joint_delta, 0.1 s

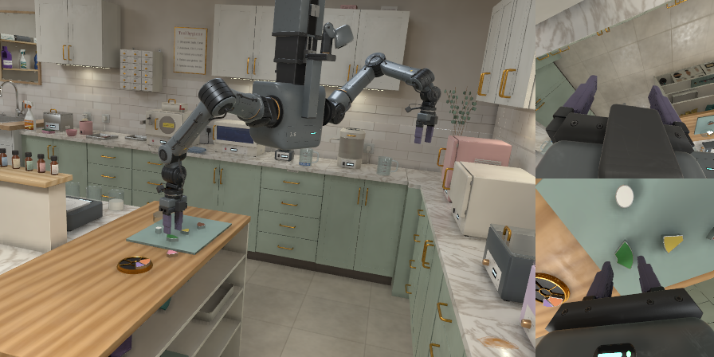R joints 118 59 111 118 43 -7 87, -16 -576 937, 0 0 -100, -19 98 0, 44. L joints -7 134 5 107 -70 40 120, 400 472 1279, 0 0 -100, 0 -100 0, 94. Torso joints 609. Base. Camera 1268 -1430 1506, -67 70 -23, 71 70 8

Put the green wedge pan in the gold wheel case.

R499502502499499499499500 B500500500
